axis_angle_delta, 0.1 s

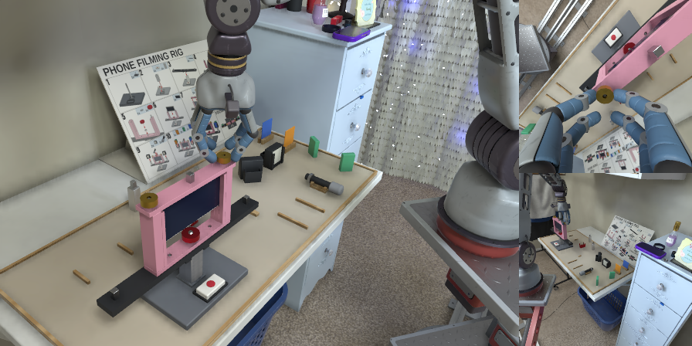R 789 -124 1069, -1 -11 -99, 100 -7 0, 21, tips 19 -19 147, 18 18 147, -18 15 146, -18 -15 146. Base. Camera 940 519 1429, -28 -80 -52, -96 28 7

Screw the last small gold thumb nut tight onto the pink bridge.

position: -0.1 0.0 0.0; rotation: -0.01 0.00 -1.00 3.3; gripper: 0.3; thumb: 0.0 1.4 -0.6; index: 0.0 -1.8 -0.8; middle: 0.0 -1.5 -0.7; ring: 0.0 1.5 -0.7
base: 0.0 0.0 0.0
